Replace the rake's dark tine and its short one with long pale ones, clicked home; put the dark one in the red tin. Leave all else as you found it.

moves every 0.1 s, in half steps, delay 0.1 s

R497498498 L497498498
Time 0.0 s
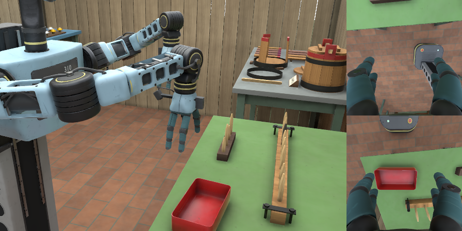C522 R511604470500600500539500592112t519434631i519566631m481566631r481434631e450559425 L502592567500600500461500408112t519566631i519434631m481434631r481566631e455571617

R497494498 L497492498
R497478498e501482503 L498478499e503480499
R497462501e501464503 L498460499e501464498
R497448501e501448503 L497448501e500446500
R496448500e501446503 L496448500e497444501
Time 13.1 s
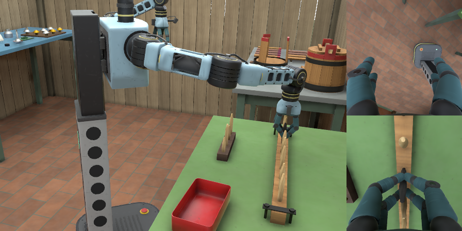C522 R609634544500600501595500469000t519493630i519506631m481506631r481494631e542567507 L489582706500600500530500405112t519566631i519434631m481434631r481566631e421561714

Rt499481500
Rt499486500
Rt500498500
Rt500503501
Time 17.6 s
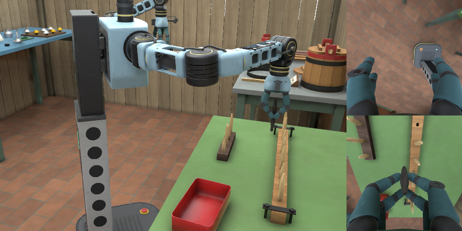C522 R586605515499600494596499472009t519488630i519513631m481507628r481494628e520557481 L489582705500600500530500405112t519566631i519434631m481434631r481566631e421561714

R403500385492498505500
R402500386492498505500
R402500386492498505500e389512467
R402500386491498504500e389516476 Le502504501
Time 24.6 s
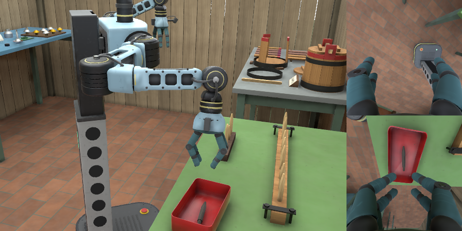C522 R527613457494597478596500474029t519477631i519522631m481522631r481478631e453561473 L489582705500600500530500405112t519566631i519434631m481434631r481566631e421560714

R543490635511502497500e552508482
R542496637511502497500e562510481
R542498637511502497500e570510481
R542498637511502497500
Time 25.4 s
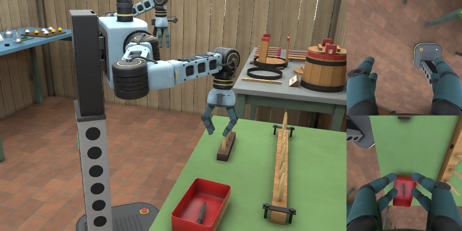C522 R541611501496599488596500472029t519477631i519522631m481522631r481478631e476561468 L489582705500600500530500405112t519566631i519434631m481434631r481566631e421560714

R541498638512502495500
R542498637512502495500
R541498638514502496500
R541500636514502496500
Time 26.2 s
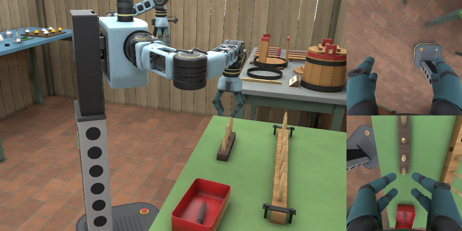C522 R554614543499600499595501470029t519477631i519522631m481522631r481478631e514558477 L489582705500600500530500405112t519566631i519434631m481434631r481566631e421560714

R501606514504500498500
R500604504
R499598502e514516508
R498580499e513510510
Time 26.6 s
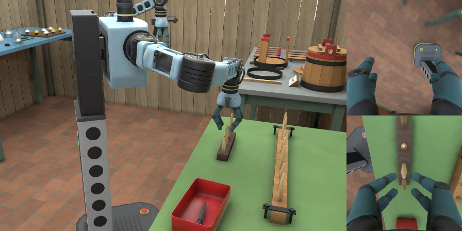C522 R555630546500600500595500469029t519477631i519522631m481522631r481478631e519561480 L489582705500600500530500405112t519566631i519434631m481434631r481566631e421560714

R498558499
R497532498
hold
hold
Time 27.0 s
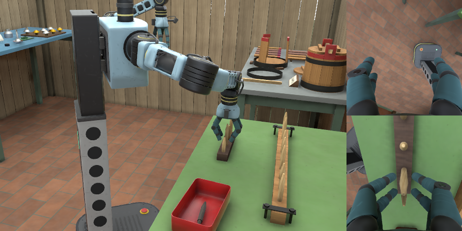C522 R555640546500600500595500469029t519477631i519522631m481522631r481478631e521562481 L489582705500600500530500405112t519566631i519434631m481434631r481566631e421560714

hold
R500500500
hold
Rt500511500i500490500m500490500r500510500
Rt500502500i500495499m500496499r500505499
Rt500503500i500496500m500497500r500504500
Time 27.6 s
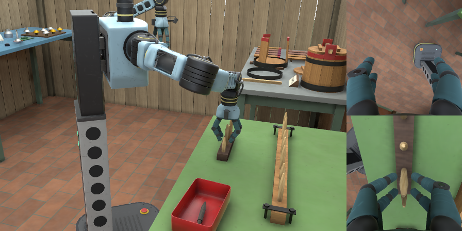C522 R555640546500600500595500469020t519482631i519519631m481518631r481482631e521563481 L489582705500600500530500405112t519566631i519434631m481434631r481566631e421560714

Rt500505500i500495500m500496500r500505500
Rt500505500r500504500
Rt500505500r500504500
Rt500501499i500497499m500498499r500503499
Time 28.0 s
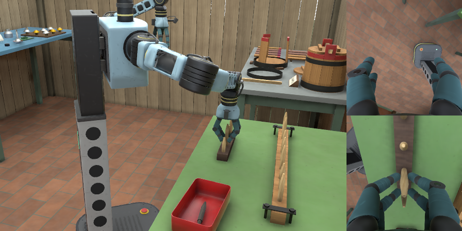C522 R555640546500600500595500469012t519486631i519514631m481514631r481487631e521563481 L489582705500600500530500405112t519566631i519434631m481434631r481566631e421560714

Rt500504498i500492497m500494498r500507498
Ri500493497r500506498
Ri500493497
R498492499t500505499m500497499r500503499
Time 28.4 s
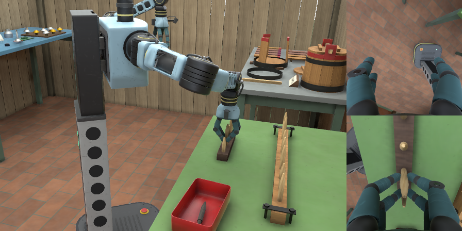C522 R555640546500600500595500469010t519487630i519513631m481509629r481492629e521563481 L489582705500600500530500405112t519566631i519434631m481434631r481566631e421560714

R498478499
R498454499i500493497m500498499
R498430499t500505498i500492497r500502499
R498402499
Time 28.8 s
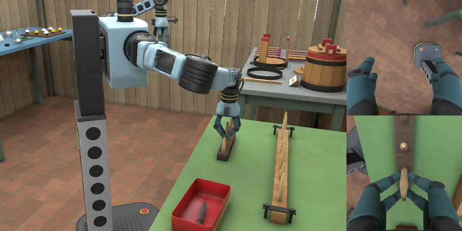C522 R555636546500600500595500469009t519487631i519513631m481508629r481494629e520562481 L489582705500600500530500405112t519566631i519434631m481434631r481566631e421560714

R498380499t500506498i500491497m500497499r500503499
R511370497i500489496m500496498r500504498
R535372495t500507497i500488495m500494497r500505497
R569396494r500505497
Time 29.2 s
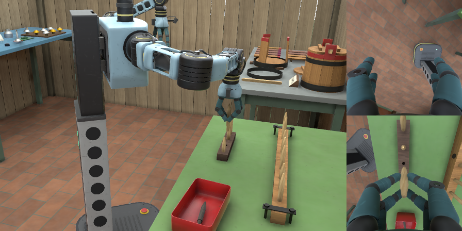C522 R556617546501600501595500469009t519487631i519512631m481507628r481494628e518559479 L489582705500600500530500405112t519566631i519434631m481434631r481566631e421560714

R604432494m500495498r500505498
R628466492t500507497i500488495e559482549
R641488493
R645496490
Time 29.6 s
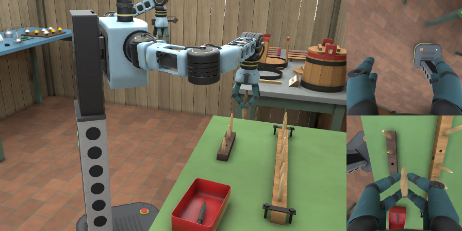C522 R572606545499600501595501469009t519488630i519512631m481507628r481495628e524556484 L489582705500600500530500405112t519566631i519434631m481434631r481566631e421560714

R645498490
R643504489
R638514491
R613534493
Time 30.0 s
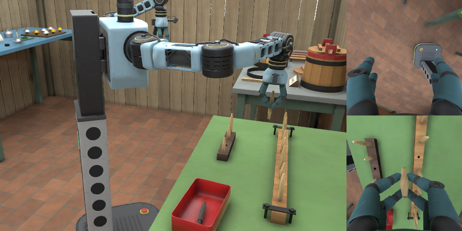C522 R596606544498600501595502469009t519488630i519512631m481507628r481495628e535555495 L489582705500600500530500405112t519566631i519434631m481434631r481566631e421561714

R577560495e536514561
R540580496
R516588496
R504582498
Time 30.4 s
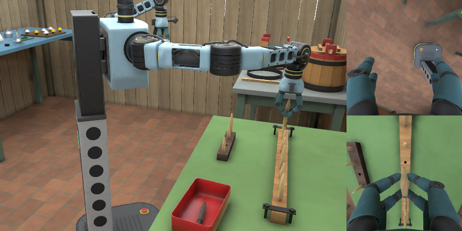C522 R609615543499600501595501469009t519488630i519512631m481507628r481495628e542557506 L489582705500600500530500405112t519566631i519434631m481434631r481566631e421561714

R499568497
R498546499
R498524499
hold
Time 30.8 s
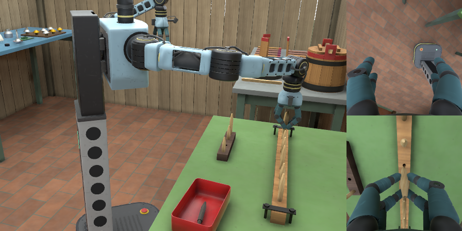C522 R609626543500600500595501469009t519488630i519512631m481507628r481495628e542561507 L489582705500600500530500405112t519566631i519434631m481434631r481566631e421561714

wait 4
R497500498
hold
hold
R498498496
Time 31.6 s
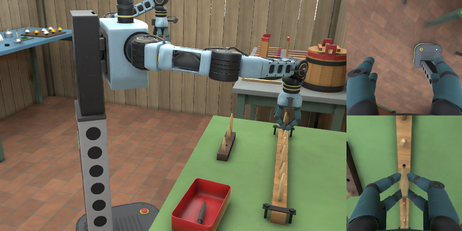C522 R609627543500600500595500469009t519488630i519512631m481507628r481495628e542561507 L489582705500600500530500405112t519566631i519434631m481434631r481566631e421561714

hold
hold
hold
R500512500
R500524500
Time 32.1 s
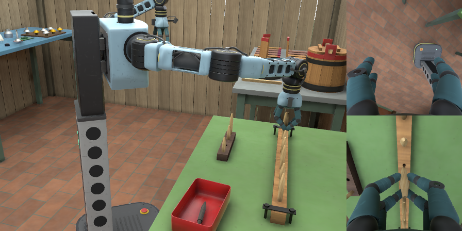C522 R609627543500600500595500469009t519488630i519512631m481507628r481495628e542561506 L489582705500600500530500405112t519566631i519434631m481434631r481566631e421561714

R499532502
R499532502
R499528502
R498522499
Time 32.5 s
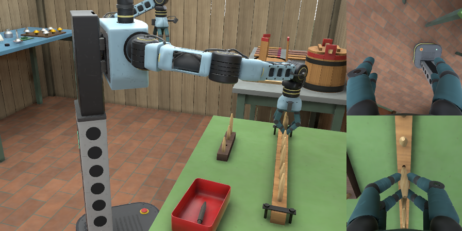C522 R609631543500600500595500469009t519488630i519512631m481507628r481495628e542563507 L489582705500600500530500405112t519566631i519434631m481434631r481566631e421561714

R498514499
hold
hold
hold
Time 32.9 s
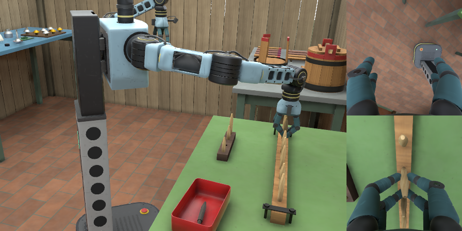C522 R609634543500600500595500469009t519488630i519512631m481507628r481495628e543565508 L489582705500600500530500405112t519566631i519434631m481434631r481566631e421561714

R498506499
R497514501
R497520501
R496520500
R497514498
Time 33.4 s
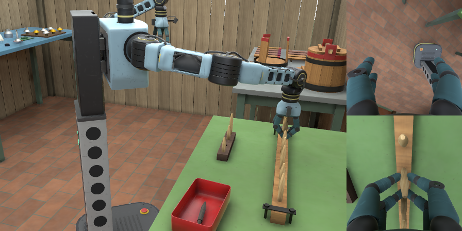C522 R609636543500600500595500469009t519488630i519512631m481507628r481495628e543565508 L489582705500600500530500405112t519566631i519434631m481434631r481566631e421561714

hold
R498502499
hold
hold
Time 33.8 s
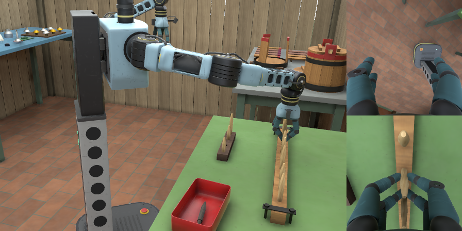C522 R609638543500600500595500469009t519488630i519512631m481507628r481495628e543566508 L489582705500600500530500405112t519566631i519434631m481434631r481566631e421561714

Rt500503499i500493498m500497499r500503499
Rt500499500i500501500m500501500r500501500
Rt500498500i500502500m500502500r500498500
Rt500496500i500504500m500504500r500496500
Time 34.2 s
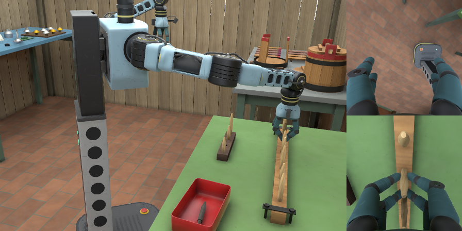C522 R609638543500600500595500469011t519486630i519513631m481508629r481494629e543566508 L489582705500600500530500405112t519566631i519434631m481434631r481566631e421561714

Rr500496500
Rt500498500i500503500m500504500r500494500
Rt500499500m500505501r500493501
Ri500502500m500505502r500493502
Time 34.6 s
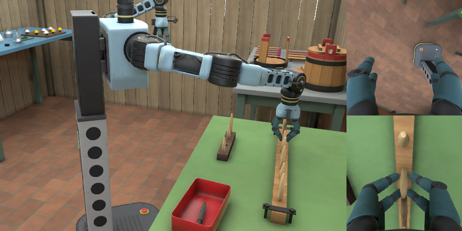C522 R609638543500600500595500469018t519483630i519517631m481512629r481489629e543566508 L489582705500600500530500405112t519566631i519434631m481434631r481566631e421561714

R498492499t500499501m500505502r500494502
R498484499
R498466499
R497448498
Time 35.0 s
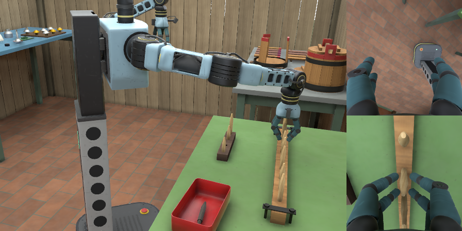C522 R609637543500600500595500469020t519482631i519518631m481517631r481483631e543566508 L489582705500600500530500405112t519566631i519434631m481434631r481566631e421561714

R497432498e496468491
R497426498m500501500r500499500
R497432498
R498448496
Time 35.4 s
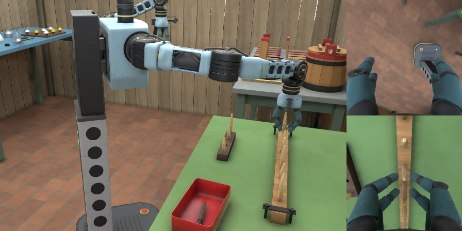C522 R609626543500600501595500469020t519482631i519518631m481518631r481482631e542562507 L489582705500600500530500405112t519566631i519434631m481434631r481566631e421561714

R498466496
hold
R498492499
hold
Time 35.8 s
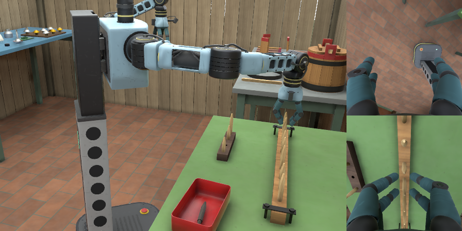C522 R609621543500600500595500469020t519482631i519518631m481518631r481482631e542559506 L489582705500600500530500405112t519566631i519434631m481434631r481566631e421561714

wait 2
R498502499t500506499i500495500m500496500r500504500
R498504499
R498506499t500505500r500504500
R498506499t500504500i500495500m500496500r500504500
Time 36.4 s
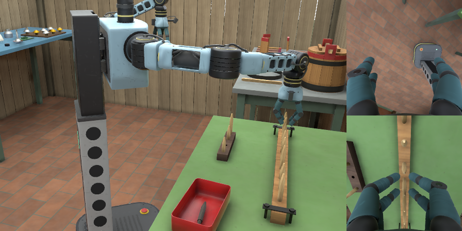C522 R609621543500600500595500469013t519486631i519515631m481516631r481484631e542559506 L489582705500600500530500405112t519566631i519434631m481434631r481566631e421561714

R498506499t500504500i500495500m500496500r500504500
R498506499t500505500i500495500m500496500r500504500
R497506501t500504500i500495500m500496500r500504500
R497508501t500504500i500495500m500496500r500504500
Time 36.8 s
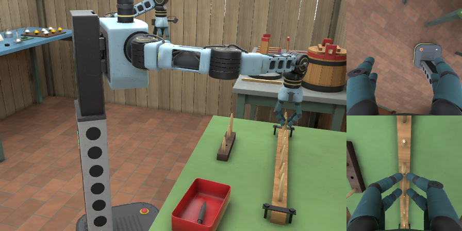C522 R609622543500600500595500469003t519491631i519510631m481512631r481488631e542560506 L489582705500600500530500405112t519566631i519434631m481434631r481566631e421561714

R498510499t500504500i500495500m500496500r500504500
R498516499t500503500m500496500r500504500
R498518499m500496501r500504501
R498522499t500505498i500491496m500493497r500507497
